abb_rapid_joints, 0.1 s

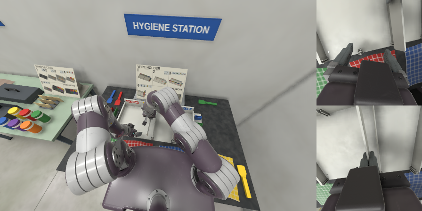R joints -46 70 -15 97 155 -21 -112, 423 139 105, 21 0 -98, 0 -100 1, 8. L joints 31 -17 93 101 120 24 -173, 289 234 116, 40 -18 -90, -38 -92 2, 94. Torso joints 833. Base. Camera 13 14 872, 57 9 -82, 16 -99 0
T_ROB_R: MoveAbsJ [-46.0,69.7,-14.6,97.3,155.4,-21.2,-111.8], vmax, fine, tool0;
T_ROB_R: g_MoveTo 7.5;
T_ROB_L: MoveAbsJ [31.0,-17.4,93.3,101.4,119.9,24.4,-172.6], vmax, fine, tool0;
T_ROB_L: g_MoveTo 94.0;
Set_torso [832.9];
Set_base [0.0,0.0,0.0];

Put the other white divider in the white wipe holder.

T_ROB_R: MoveAbsJ [-45.9,69.5,-14.5,97.6,155.3,-21.0,-111.8], vmax, fine, tool0;
T_ROB_R: g_MoveTo 0.0;
T_ROB_L: MoveAbsJ [30.6,-17.8,93.5,101.5,120.3,24.4,-172.6], vmax, fine, tool0;
Set_base [1.0,52.1,-0.1];
